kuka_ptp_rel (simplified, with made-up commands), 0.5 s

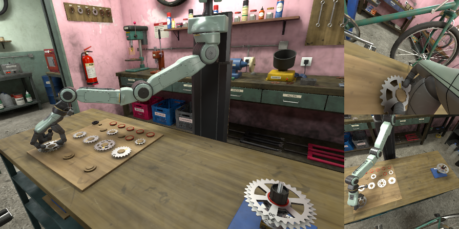R joints 49 61 41 7 -64 -12, 654 -609 13, 0 -2 -100, 78 -63 1, 25, tips 22 26 129, 22 87 130, 8 53 83, -13 49 74. Torso joints 484. Base. Camera 1150 226 450, -86 -36 -37, -36 93 -5

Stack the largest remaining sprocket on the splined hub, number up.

PTP_REL {A1 1.96, A2 6.14, A3 -13.06, A4 10.50, A5 2.90, A6 -18.88}
GRIP(10.1)
